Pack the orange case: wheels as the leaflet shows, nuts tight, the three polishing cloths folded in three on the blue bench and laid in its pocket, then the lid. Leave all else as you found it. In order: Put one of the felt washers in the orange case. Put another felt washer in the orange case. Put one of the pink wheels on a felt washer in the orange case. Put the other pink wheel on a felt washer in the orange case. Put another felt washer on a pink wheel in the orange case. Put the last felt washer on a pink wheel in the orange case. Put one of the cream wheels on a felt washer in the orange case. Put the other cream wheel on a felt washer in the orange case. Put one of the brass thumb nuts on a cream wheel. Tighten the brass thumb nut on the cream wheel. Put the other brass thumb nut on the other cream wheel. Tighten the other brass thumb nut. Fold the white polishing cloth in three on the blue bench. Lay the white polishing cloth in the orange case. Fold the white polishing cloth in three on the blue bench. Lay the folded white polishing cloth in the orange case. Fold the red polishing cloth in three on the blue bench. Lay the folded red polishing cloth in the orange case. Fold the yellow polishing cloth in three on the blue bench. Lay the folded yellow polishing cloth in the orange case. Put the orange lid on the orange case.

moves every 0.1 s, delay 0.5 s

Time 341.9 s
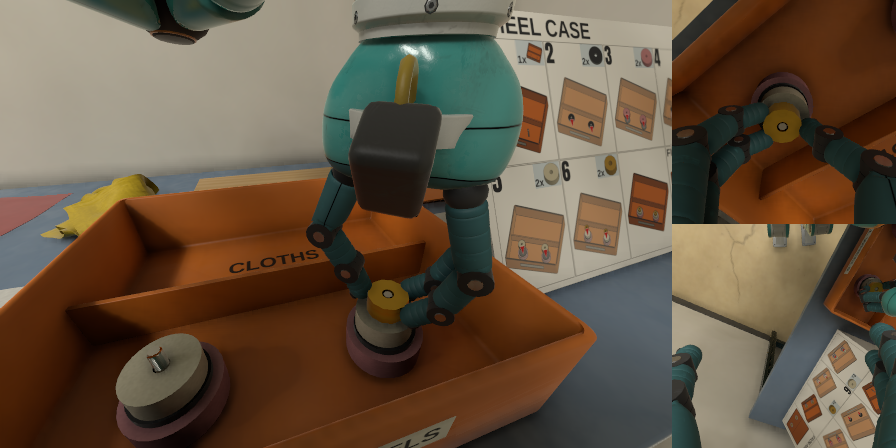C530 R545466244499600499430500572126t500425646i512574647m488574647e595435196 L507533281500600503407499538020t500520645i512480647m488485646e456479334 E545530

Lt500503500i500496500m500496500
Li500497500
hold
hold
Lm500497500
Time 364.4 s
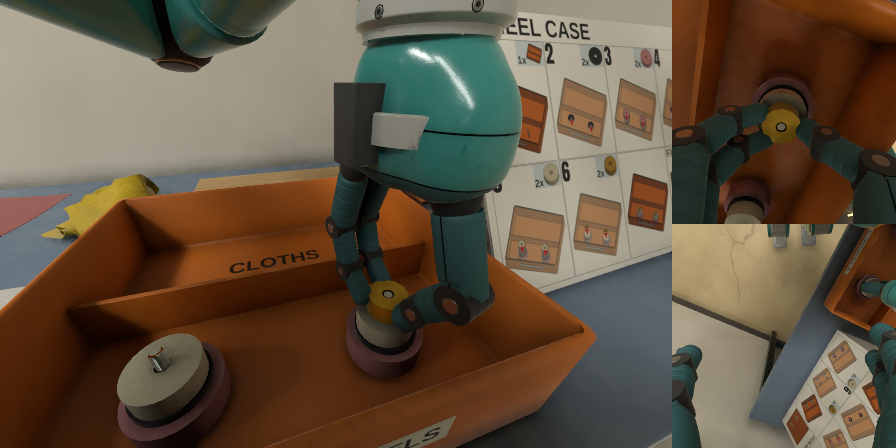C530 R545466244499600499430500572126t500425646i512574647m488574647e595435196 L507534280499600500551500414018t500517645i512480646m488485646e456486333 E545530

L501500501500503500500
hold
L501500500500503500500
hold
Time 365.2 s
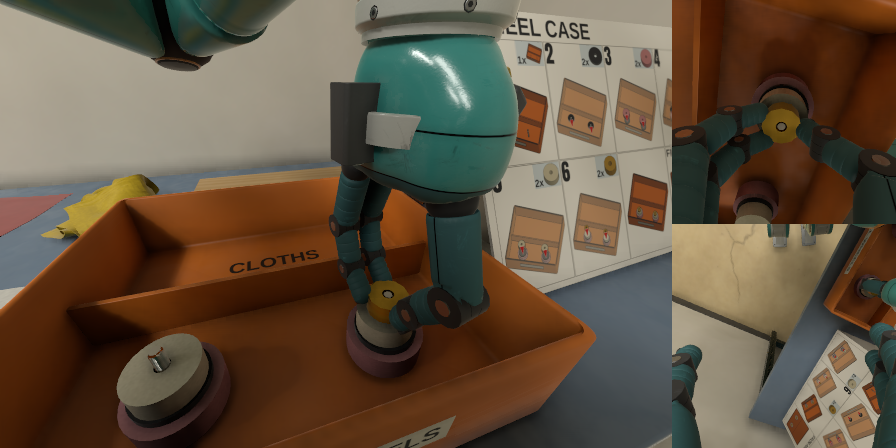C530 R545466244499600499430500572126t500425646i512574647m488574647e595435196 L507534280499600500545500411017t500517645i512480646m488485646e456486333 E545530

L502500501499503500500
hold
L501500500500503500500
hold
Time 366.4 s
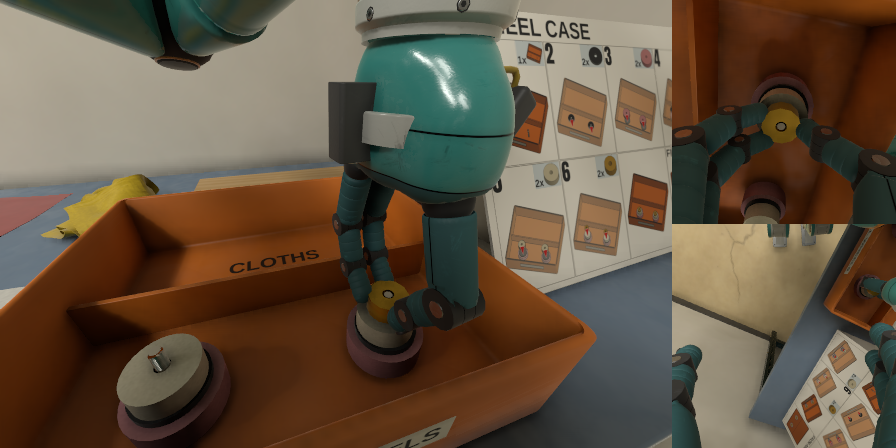C530 R545466244499600499430500572126t500425646i512574647m488574647e595435196 L507534280499600500538500408017t500517645i512480646m488485646e456485333 E545530

L502500500500503500500
L502500501500503499500
L502500501500503499500
L502500500500503500500
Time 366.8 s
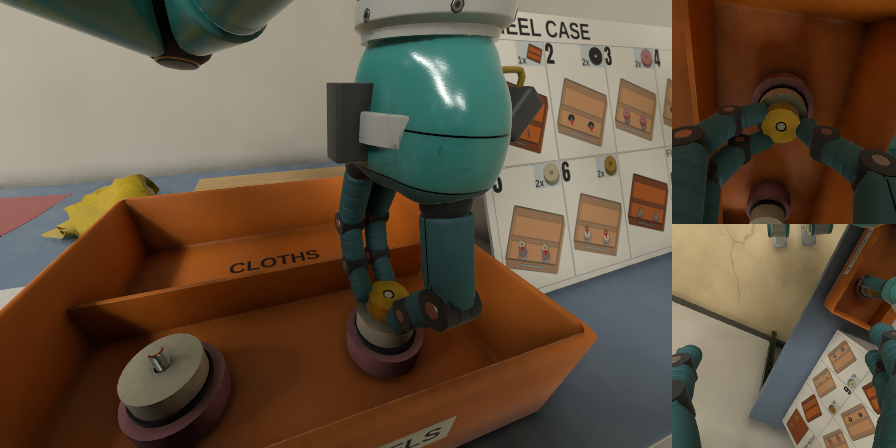C530 R545466244499600499430500572126t500425646i512574647m488574647e596435196 L507534280499600500535500406017t500517645i512480646m488485646e456485333 E545530

L502500500500503500500
hold
L502499501500503499500
hold
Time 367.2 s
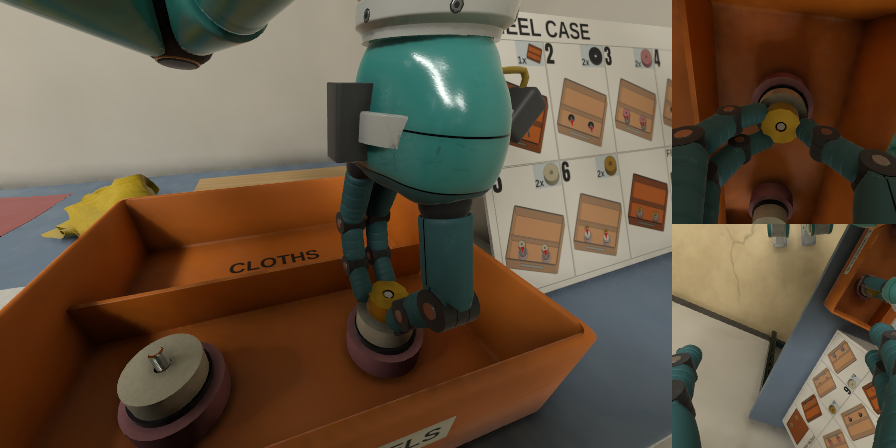C530 R545466244499600499430500572126t500425646i512574647m488574647e596435196 L507534280499600500532500405017t500517644i512480646m488485646e456485333 E545530

L502500500500503500500
L502500500500503500500
L502500501500503500500
L502500501500503500500
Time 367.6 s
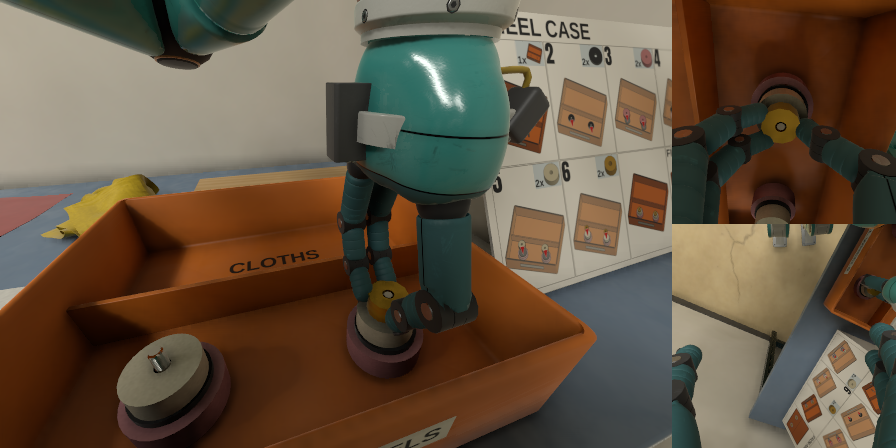C530 R545466244499600499430500572126t500425646i512574647m488574647e595435196 L507534280499600500530500405017t500517644i512480646m488485646e456485333 E545530

L502499500500503500500
L502499500500503499500
hold
hold
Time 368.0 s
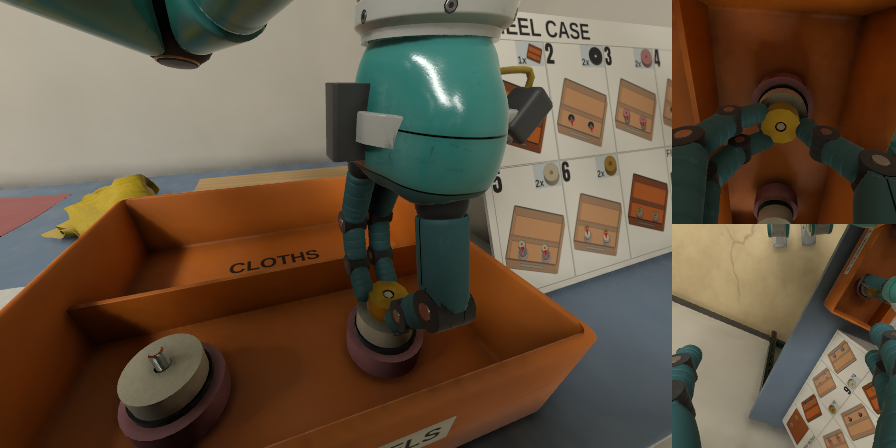C530 R545466244499600499430500572126t500425646i512574647m488574647e595435196 L507534280499600500528500404017t500517644i512480646m488486646e456485333 E545530

L502500501500503500500t500471484i500530486m500518492
L502500501500505500500t500470484m500519492
L501501500500506500500i500530485
L501501500500506500500
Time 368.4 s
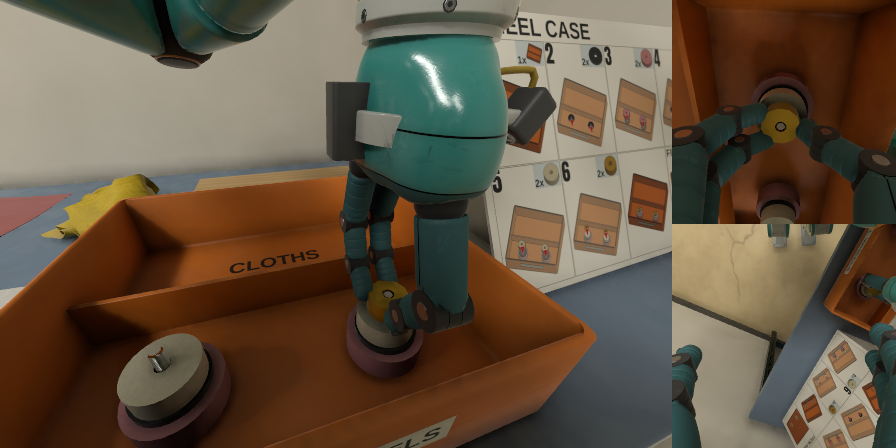C530 R545466244499600499430500572126t500425646i512574647m488574647e595435196 L507534280499600500526500403017t500517644i512480646m488486646e456485333 E545530

L501501500500507500500
L501502500500507499500
L501502500500506499500
L501502500500506500500
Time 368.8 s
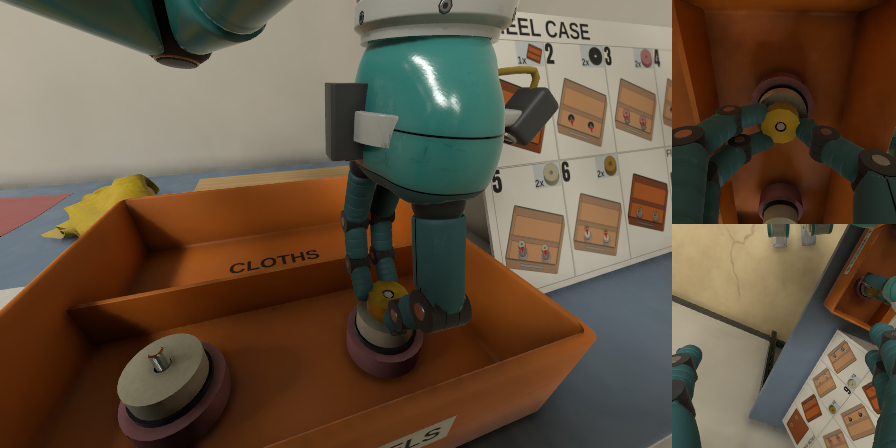C530 R545466244499600499430500572126t500425646i512574647m488574647e595435196 L507534280499600500522500402017t500517644i512480646m488486646e456485333 E545530

L501502500500506500500
L502502500500506500500
L502502500500507500500
L502501500500507500500
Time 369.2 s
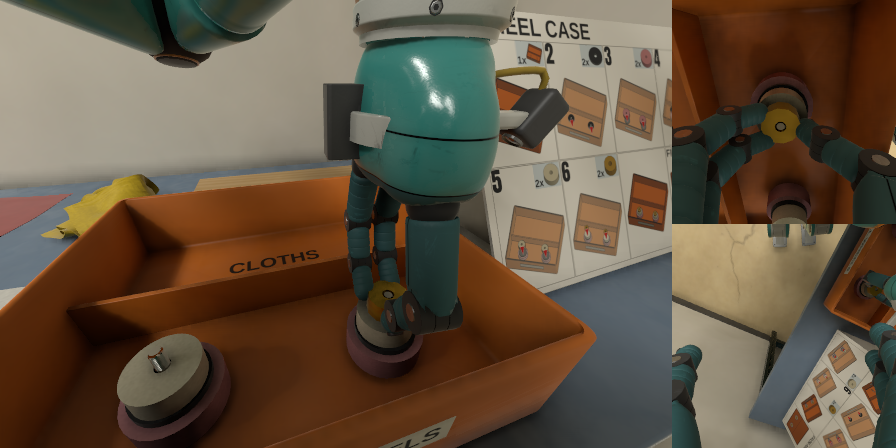C530 R545466244499600499430500572126t500425646i512574647m488574647e595435196 L507534280499600500515500401017t500517644i512480646m488486646e455485333 E545530

L502501500500506500500
L502502500500506500500
L502502500499505499500
L501500500500499500500
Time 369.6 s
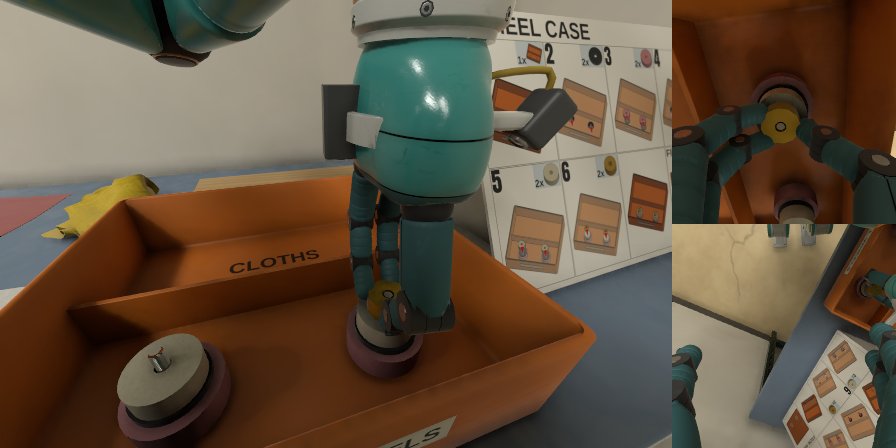C530 R545466244499600499430500572126t500425646i512574647m488574647e596435196 L507534280499600500509500400017t500517644i512480646m488486646e456485333 E545530

hold
hold
hold
hold
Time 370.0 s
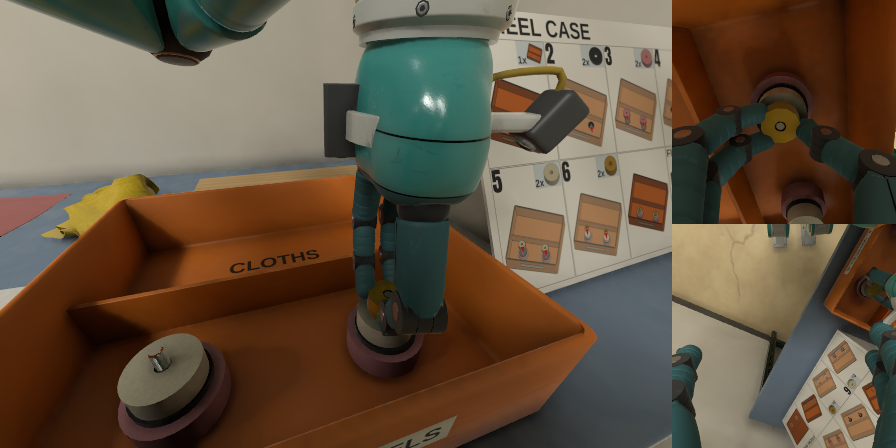C530 R545466244499600499430500572126t500425646i512574647m488574647e596435196 L507534280499600500502500400017t500517644i512480646m488486646e456484333 E545530

Lt500478490i500523491m500513495
Lt500493498i500507498m500504499
Lt500501500i500499500m500499500
Lt500502500i500498500m500498500
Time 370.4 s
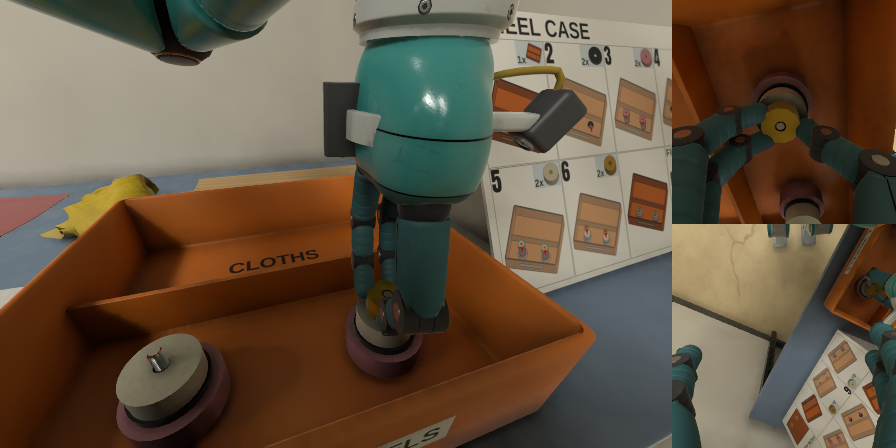C530 R545466244499600499430500572126t500425646i512574647m488574647e595435196 L507534280498600501505501400017t500517644i512480646m488486646e456484333 E545530

Lt500503500i500498500m500496500
Lt500504500i500497500m500494500
Lt500512500i500489500m500484500
Li500491500m500483500
Li500495500m500487500
Lt500503500m500496500
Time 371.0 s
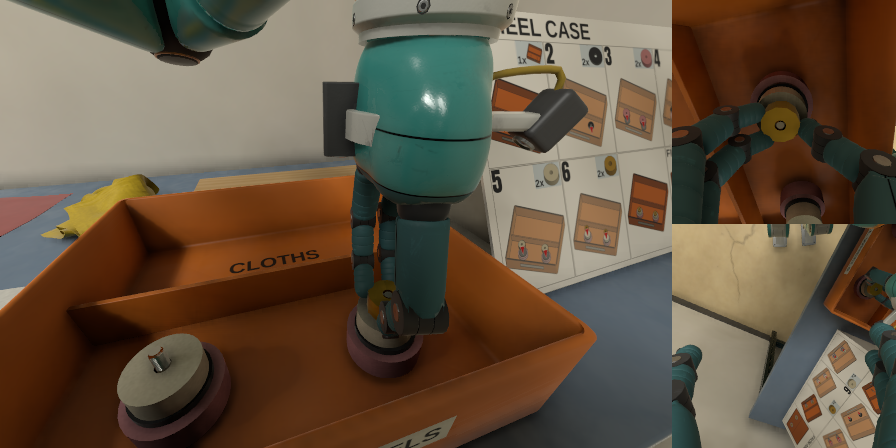C530 R545466244499600499430500572126t500425646i512574647m488574647e595435196 L507534280498600501504501400021t500519645i512477646m488485646e456484333 E545530

Lm500501500
hold
hold
hold
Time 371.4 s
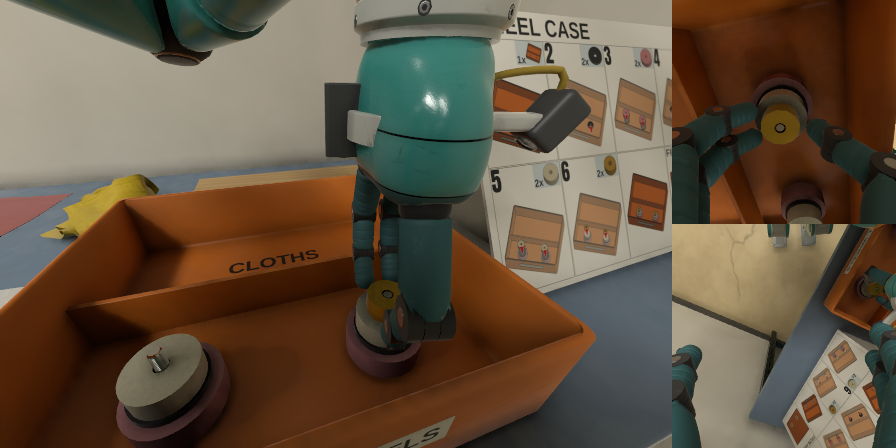C530 R545466244499600499430500572126t500425646i512574647m488574647e595435196 L507534280499600500504501400041t500529645i512469646m488472646e456484333 E545530

L500498500
L500491500
L500483500
L501479500
L501481500e503482502
L501489500e501486502
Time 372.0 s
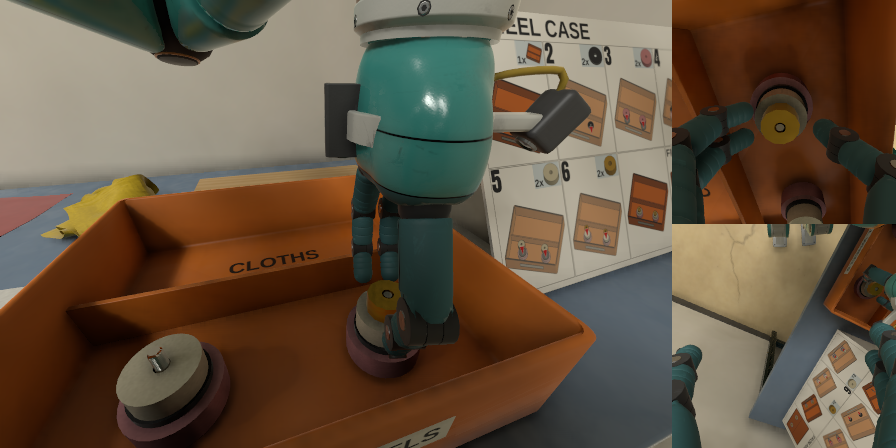C530 R545466244499600499430500572126t500425646i512574647m488574647e595435196 L507534280499600500503500400046t500532645i512468646m488469646e456484333 E545530

Le500494501
hold
hold
L500499501500499500500
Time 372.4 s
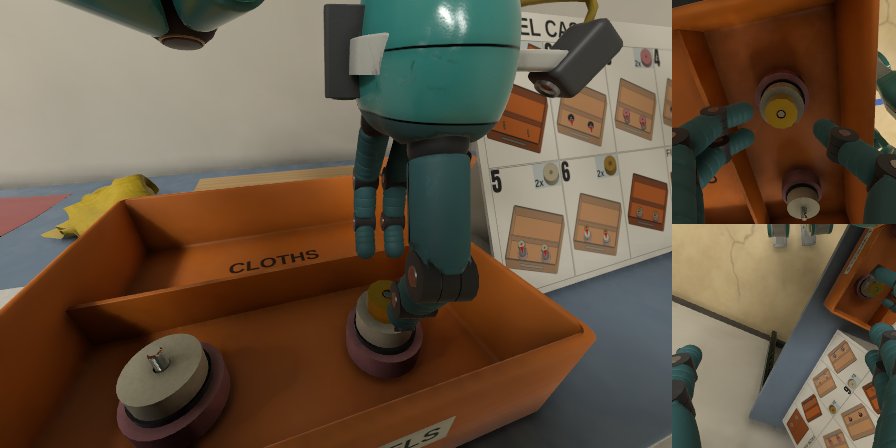C530 R545466244499600499430500572126t500425646i512574647m488574647e595435196 L507527280499600501504501400046t500532645i512468646m488469646e457481333 E545530

L500498501500498500500
L499496501500496500500
L499495501500495499500
L499494502500494499500
L499493502500493500500
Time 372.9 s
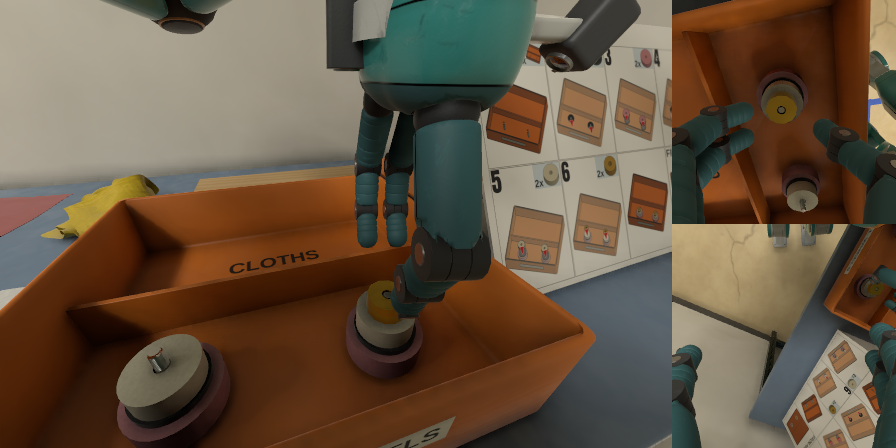C530 R545466244499600499430500572126t500425646i512574647m488574647e595435196 L507525280499600500504501400046t500532645i512468646m488469646e458477334 E545530

L499492502500492500500
L499491503500491499500
L498490504499489499500
L497491505499488500500
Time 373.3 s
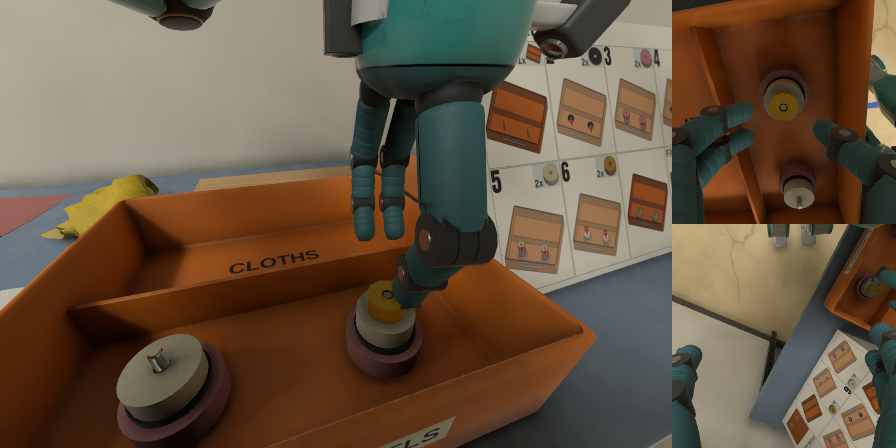C530 R545466244499600499430500572126t500425646i512574647m488574647e595435196 L507523280499600500510501401046t500532645i512468646m488469646e456475334 E545530

L497494508500487500500
L497496510500487500500
L496498512500486500500
L496499514500485500500
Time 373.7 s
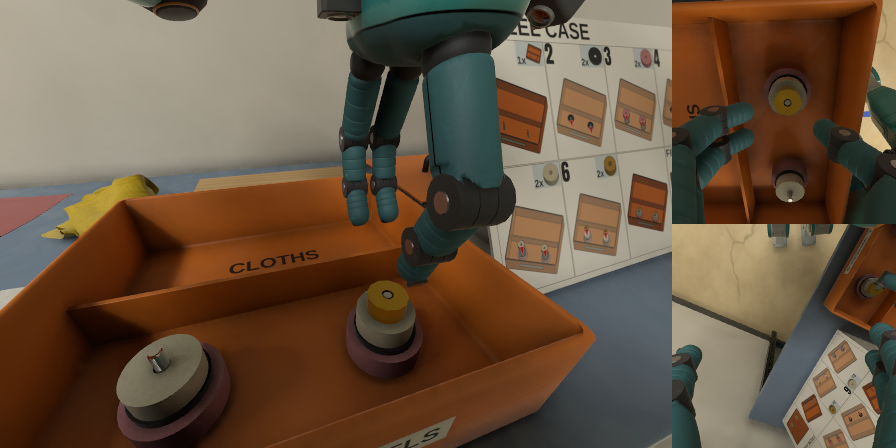C530 R545466244499600499430500572126t500425646i512574647m488574647e595435196 L507520281500600500521500402046t500532645i512468646m488469646e456474334 E545530

L496499515500484500500
L496499514500485500500
L496499514500485500500
L495500514500485500500
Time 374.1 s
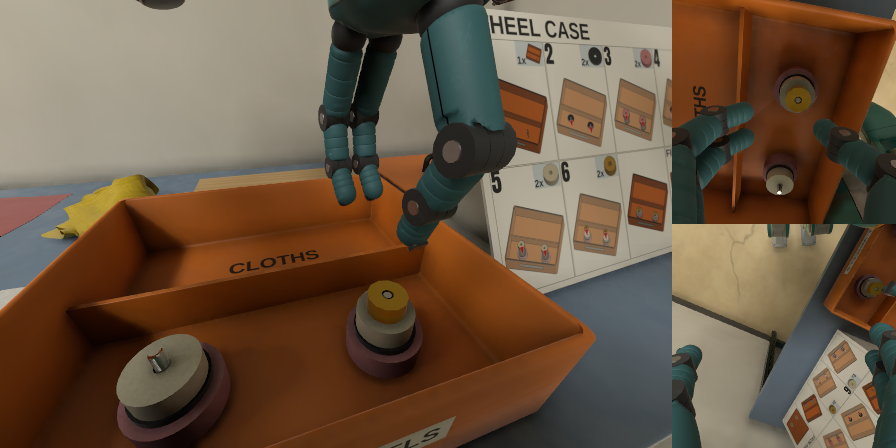C530 R545466244499600499430500572126t500425646i512574647m488574647e595435196 L505517285500600500542500409046t500532645i512468646m488469646e450471335 E545530

L495500514500485500500
L496499515500485500500
L496499515500485500500
L496499514500485500500
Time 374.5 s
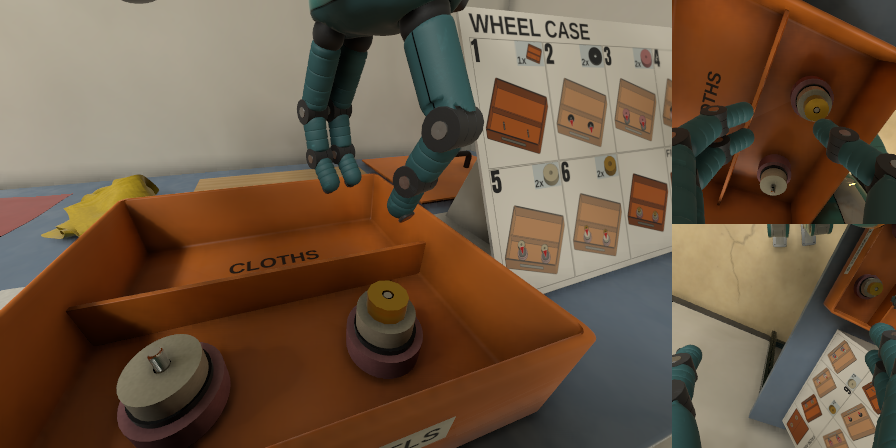C530 R545466244499600499430500572126t500425646i512574647m488574647e595435196 L504516291500600500562500422046t500532645i512468646m488469646e443470336 E545530

L495499518501485500500
L494499523501487500500
L493500531500489500500
L492500538500491500500
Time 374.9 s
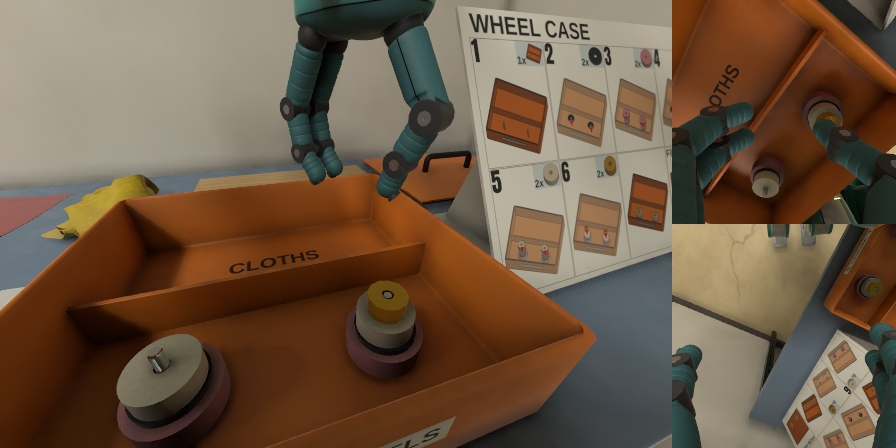C530 R545466244499600499430500572126t500425646i512574647m488574647e595435196 L502516297500600500577500436046t500532645i512468646m488469646e438469335 E545530

L491500542500493500500
L491500542500493500500
L492499542500493500500
L492499543501493500500
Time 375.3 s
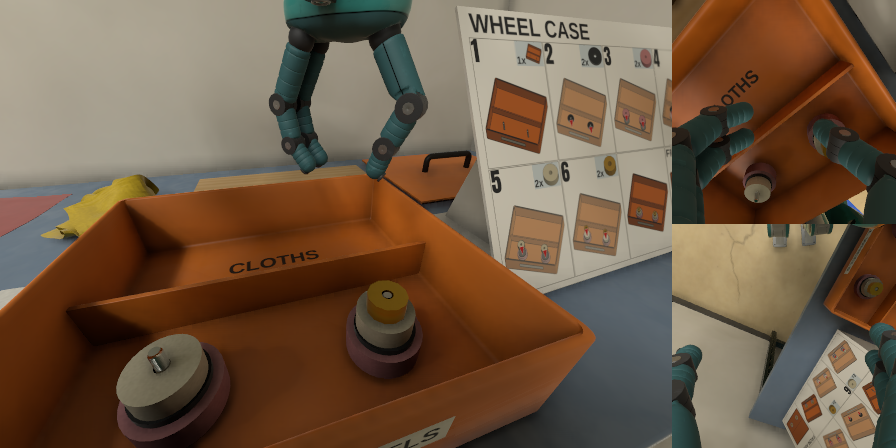C530 R545466244499600499430500572126t500425646i512574647m488574647e595435196 L500516305500600500589500454046t500532645i512468646m488469646e432467335 E545530

L492500543501493500500
L493502541500493500500e496496499
L498506540500495500500
L504511538501497500500
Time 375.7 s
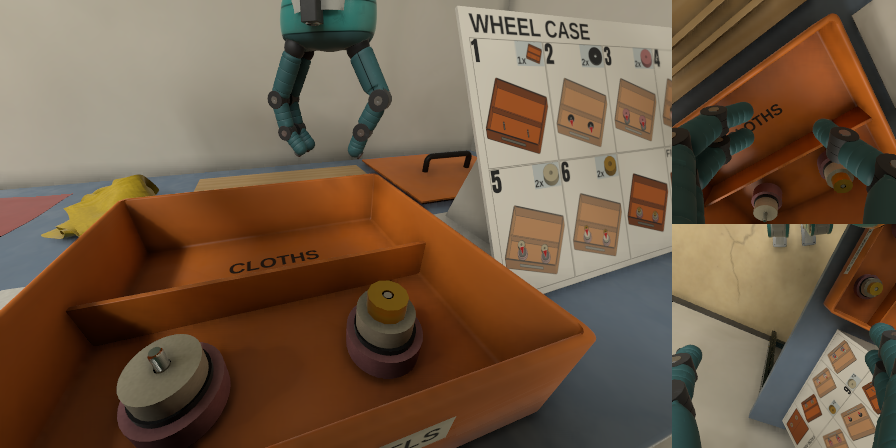C530 R545466244499600499430500572126t500425646i512574647m488574647e595435196 L497516323500600499594500466046t500532645i512468646m488469646e423465333 E545530

L511516534501498500500
L515519531
L515519528
L514517526
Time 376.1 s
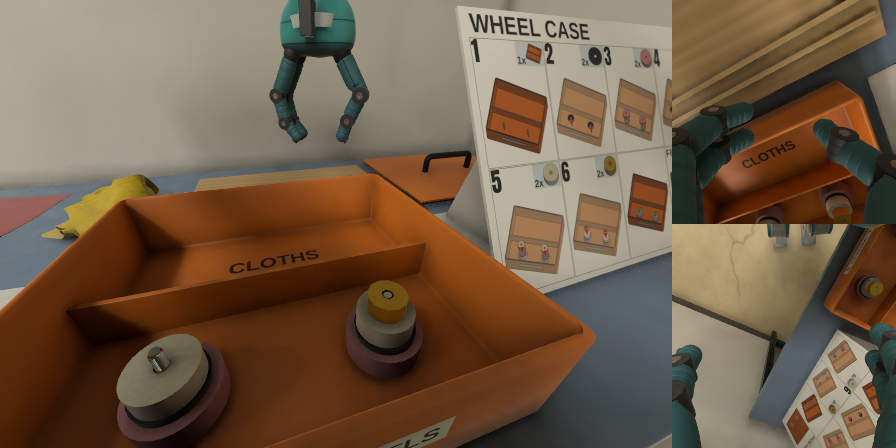C530 R545466244499600499430500572126t500425646i512574647m488574647e595435196 L494516342500600499597500476046t500532645i512468646m488469646e420463332 E545530

L512516523500500500500
L511515521
L510512519
L508511516
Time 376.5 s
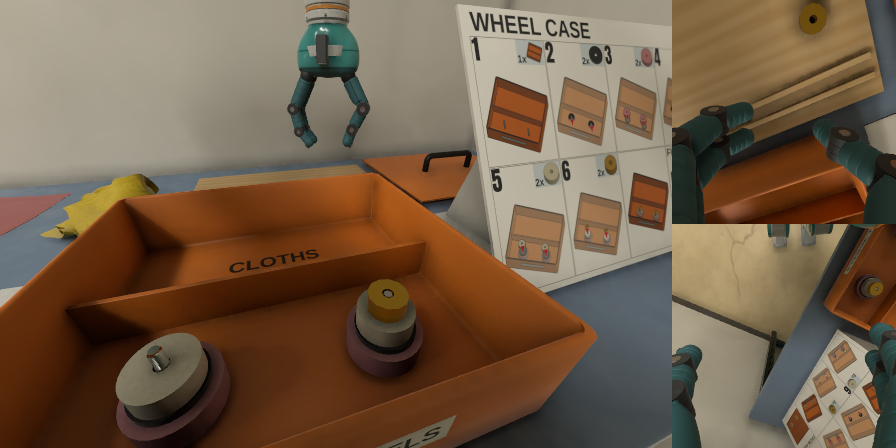C530 R545466244499600499430500572126t500425646i512574647m488574647e595435196 L499523359500600500598500480046t500532645i512468646m488469646e429469335 E545530

L507510513
L506508511
L505505509
L504504507
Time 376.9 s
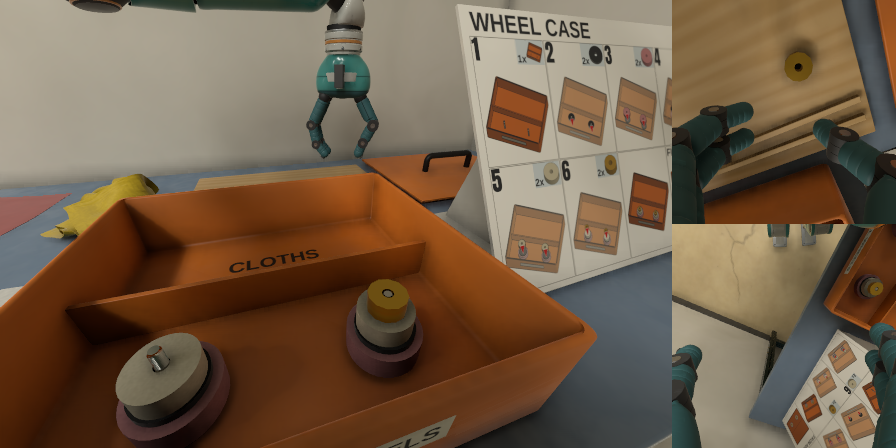C530 R545466244499600499430500572126t500425646i512574647m488574647e595435196 L503529368500600499598500480046t500532645i512468646m488469646e437473335 E545530

L502503504
hold
hold
hold
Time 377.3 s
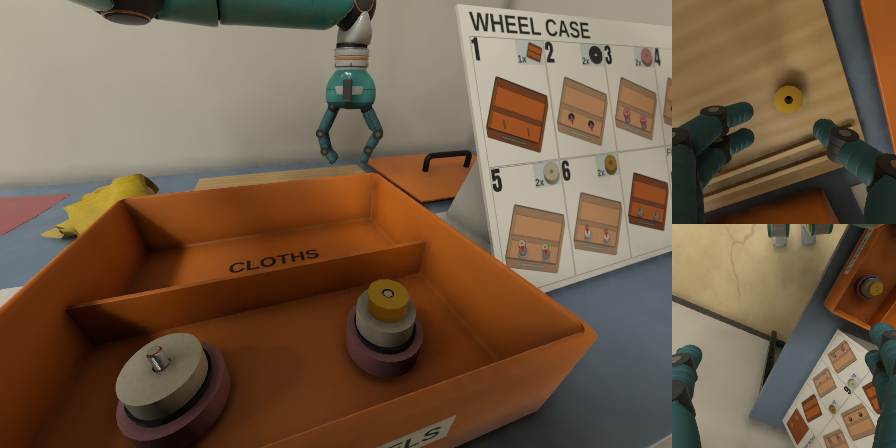C530 R545466244499600499430500572126t500425646i512574647m488574647e595435196 L507534375500600500598500480046t500532645i512468646m488469646e444475335 E545530

L500505499
L501510498
L501515498
L501516498
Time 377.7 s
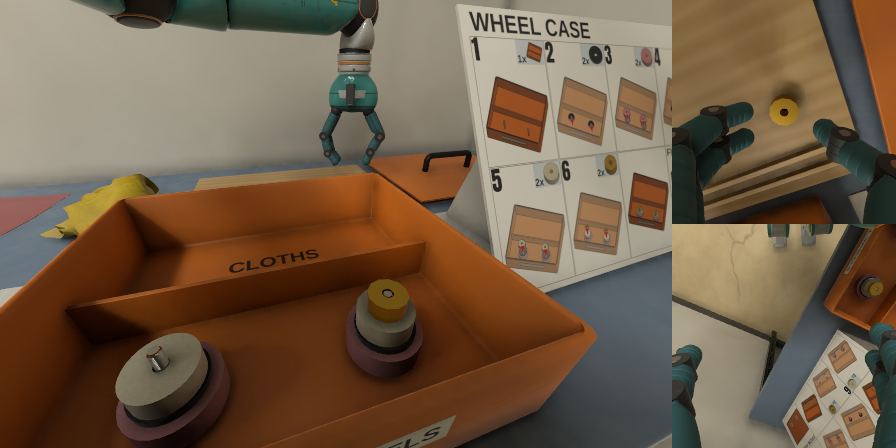C530 R545466244499600499430500572126t500425646i512574647m488574647e595435196 L508535377500600500598500479046t500532645i512468646m488469646e445476335 E545530

L501515499
L500512500
L500507500
hold
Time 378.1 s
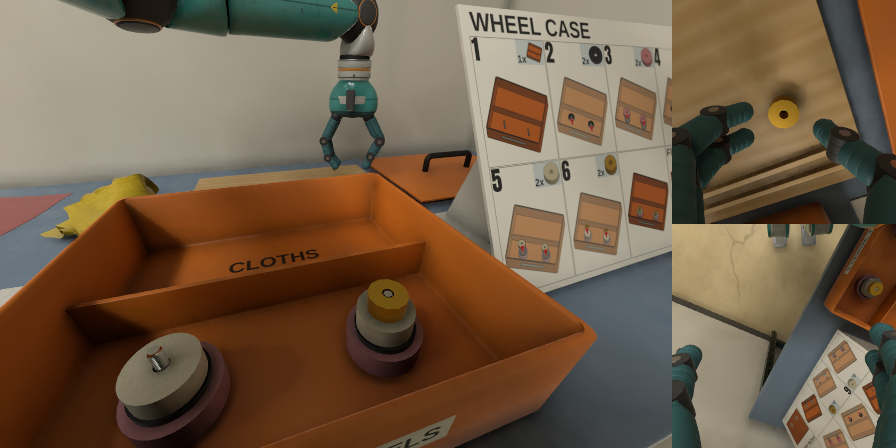C530 R545466244499600499430500572126t500425646i512574647m488574647e595435196 L508538376500600500598500480046t500532645i512468646m488469646e445477335 E545530

hold
Lt500497500i500504500m500504500
Lt500489500i500512500m500511500
Lt500489500m500511500
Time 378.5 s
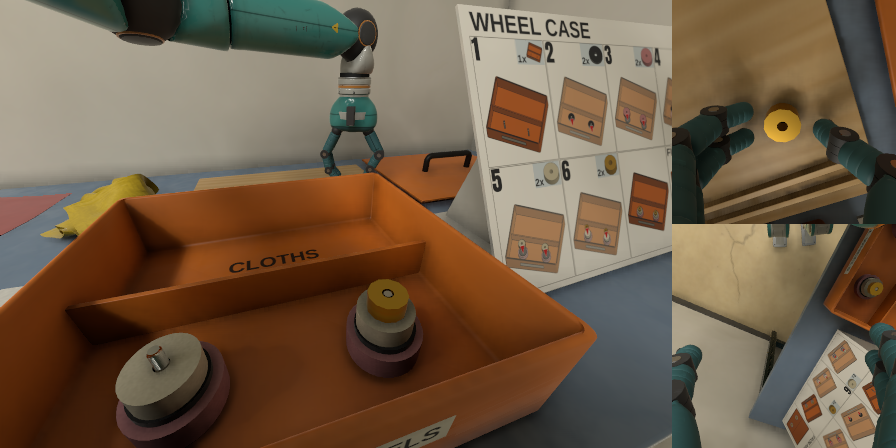C530 R545466244499600499430500572126t500425646i512574647m488574647e595435196 L508544376500600500598500480046t500532645i512468646m488469646e446479335 E545530

Lt500489500i500512500m500512500
L500500500t500493500
Lt500498499i500502499m500501499
Lt500495497i500504498m500503498
Lt500491496i500506497m500506497
hold
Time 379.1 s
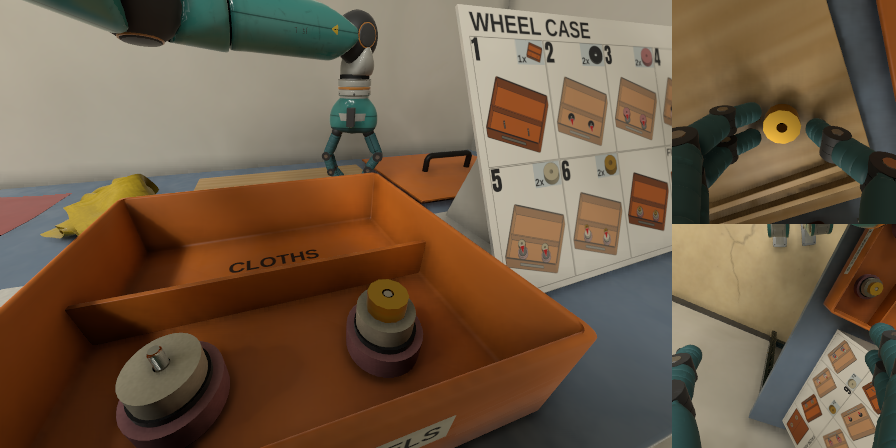C530 R545466244499600499430500572126t500425646i512574647m488574647e595435196 L508544376500600500598500480027t500522645i512478647m488478646e446480335 E545530

Lt500491497i500507498m500507498
hold
L500500500
hold
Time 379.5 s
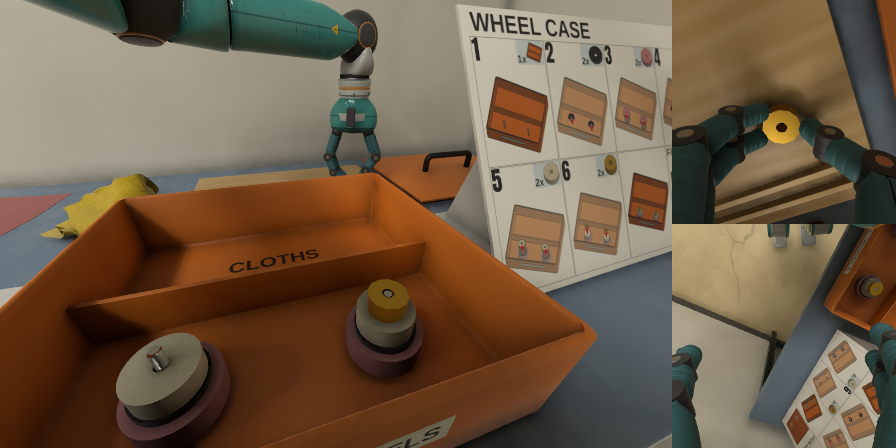C530 R545466244499600499430500572126t500425646i512574647m488574647e595435196 L508544376500600500598500480022t500520645i512481646m488480646e446480335 E545530

hold
L500496500
L500491500
L500485500
L500481499
L498478496
